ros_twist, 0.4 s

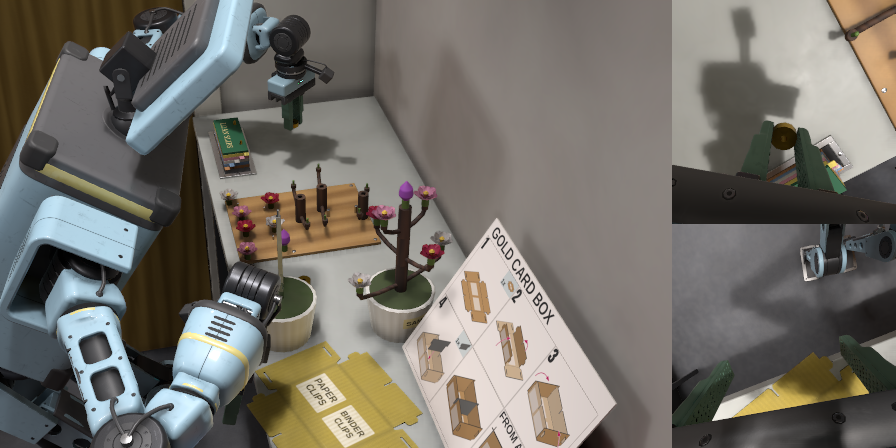R 289 -296 79, -20 0 -98, 0 100 0, 110. L 405 481 109, 1 0 -100, -63 -78 -1, 23. Base. Camera 390 -1347 1183, 5 80 -60, 100 -6 0

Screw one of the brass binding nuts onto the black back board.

right_twist: {linear: {x: 0.000, y: 0.000, z: 0.000}, angular: {x: 0.00, y: 0.00, z: 0.00}}
right_gripper: {position: 0.110}
left_twist: {linear: {x: -0.189, y: 0.128, z: -0.001}, angular: {x: 0.01, y: 0.01, z: 0.48}}
left_gripper: {position: 0.015}
cmd_vel: {linear: {x: 0.000, y: 0.000}, angular: {z: 0.000}}
